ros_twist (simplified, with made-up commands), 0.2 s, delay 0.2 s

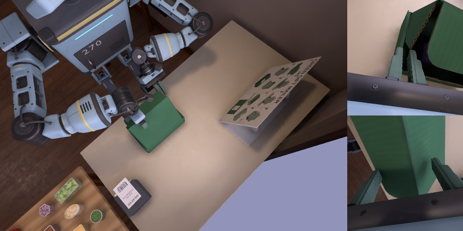R 446 -83 192, 0 -1 -100, 100 5 0, 88. L 397 84 139, 73 -2 -68, 10 -99 13, 10. Base. Camera 805 -74 1049, -30 13 -95, 62 78 -9

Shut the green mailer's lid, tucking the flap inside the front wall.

right_twist: {linear: {x: 0.000, y: -0.001, z: -0.002}, angular: {x: 0.00, y: 0.00, z: 0.00}}
right_gripper: {position: 0.088}
left_twist: {linear: {x: 0.012, y: 0.053, z: -0.003}, angular: {x: -0.41, y: 0.50, z: -0.19}}
left_gripper: {position: 0.000}
cmd_vel: {linear: {x: 0.000, y: 0.000}, angular: {z: 0.00}}
